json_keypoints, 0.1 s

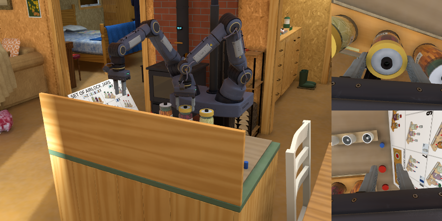R 577 -254 250, 0 0 -100, 0 -100 0, 36. L 375 17 141, 0 0 -100, 23 -97 0, 73. Base. Camera 1903 857 783, -79 -50 -35, -52 85 -3
{"right": {"points": [576.9, -254.8, 370.0, 576.6, -226.6, 250.1, 576.8, -282.2, 249.9]}, "left": {"points": [374.6, 17.0, 261.3, 385.1, -27.7, 141.2, 363.9, 62.5, 141.5]}, "base": [0.0, 0.0, 0.000]}

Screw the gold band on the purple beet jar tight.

{"right": {"points": [577.2, -254.8, 370.2, 576.9, -226.8, 250.2, 577.1, -282.4, 250.1]}, "left": {"points": [374.5, 17.7, 252.8, 367.1, -22.7, 132.7, 381.9, 58.8, 132.9]}}
